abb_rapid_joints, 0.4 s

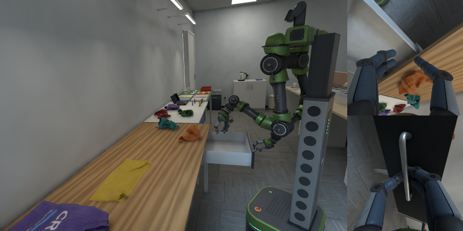R joints -64 -35 95 -24 -39 50, 278 -42 681, 80 48 -37, 32 19 93, 0, tips 0 -4 144, 12 4 145, -12 3 146. L joints -2 -17 135 -39 -92 -113, 395 283 901, 20 1 -98, 31 95 8, 38, tips 0 28 145, 12 -27 147, -12 -27 147. Torso joints 619. Base. Camera -323 1438 1411, 69 -67 -27, -70 -71 -6
T_ROB_R: MoveAbsJ [-64.2,-35.0,95.4,-24.4,-38.9,49.6], vmax, fine, tool0;
T_ROB_R: g_MoveTo 0.0;
T_ROB_R: Set_thumb [0.0,-4.2,144.1];
T_ROB_R: Set_index [11.5,4.5,145.0];
T_ROB_R: Set_middle [-11.5,3.4,145.9];
T_ROB_L: MoveAbsJ [-2.1,-17.1,134.5,-39.2,-91.7,-113.2], vmax, fine, tool0;
T_ROB_L: g_MoveTo 38.1;
T_ROB_L: Set_thumb [0.0,28.2,145.4];
T_ROB_L: Set_index [11.5,-27.1,146.7];
T_ROB_L: Set_middle [-11.5,-26.9,146.6];
Set_torso [618.9];
Set_base [0.0,0.0,0.0];

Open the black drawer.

T_ROB_R: MoveAbsJ [-70.0,-37.1,96.4,-27.5,-40.2,57.4], vmax, fine, tool0;
T_ROB_R: Set_thumb [0.0,15.2,132.8];
T_ROB_R: Set_index [11.5,-9.0,137.5];
T_ROB_R: Set_middle [-11.5,-12.8,136.7];
T_ROB_L: MoveAbsJ [-2.2,-17.2,134.6,-39.2,-91.7,-113.1], vmax, fine, tool0;
T_ROB_L: g_MoveTo 38.7;
T_ROB_L: Set_thumb [0.0,28.3,145.5];
T_ROB_L: Set_index [11.5,-28.2,146.4];
T_ROB_L: Set_middle [-11.5,-27.0,146.7];
Set_base [0.0,-0.1,0.0];
